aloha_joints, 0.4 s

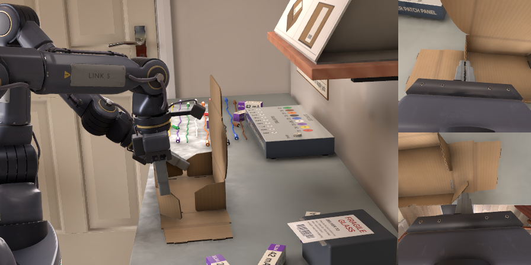R joints -1 15 24 97 -26 75 32, 423 -146 73, 9 1 -100, 1 -100 -1, 0. L joints -61 16 -34 128 -103 28 113, 476 99 38, 82 0 -58, -1 -100 0, 3. Torso joints 289. Base. Camera 403 -1260 483, 8 96 -26, 99 -10 -5
[-1.058, 0.281, -0.595, 2.232, -1.795, 0.489, 1.975, 0.02, -0.026, 0.255, 0.422, 1.686, -0.459, 1.316, 0.557, 0.00, 0.289, 0.000, 0.000, 0.000]

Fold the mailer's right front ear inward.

[-1.056, 0.272, -0.596, 2.236, -1.811, 0.487, 1.985, 0.00, -0.148, 0.428, 0.414, 1.593, -0.526, 1.320, 0.711, 0.00, 0.287, 0.000, 0.000, 0.001]
